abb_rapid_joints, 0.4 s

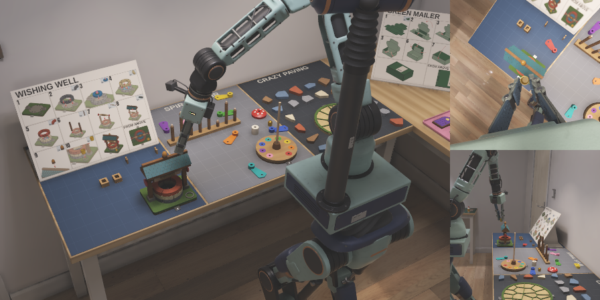R joints 4 25 73 119 -43 42 41, 294 397 1019, 19 25 -95, 80 -60 0, 21. Torso joints 356. Base. Camera -831 871 1957, 69 -38 -62, -48 -88 0
MoveAbsJ [3.6,25.1,72.5,119.1,-43.2,41.8,40.6], vmax, fine, tool0;
g_MoveTo 21.2;
Set_torso [356.4];
Set_base [0.0,0.0,0.0];

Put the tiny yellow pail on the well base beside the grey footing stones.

MoveAbsJ [-9.5,21.9,57.1,132.2,-56.4,28.9,67.1], vmax, fine, tool0;
g_MoveTo 17.1;
Set_base [0.1,0.2,0.0];
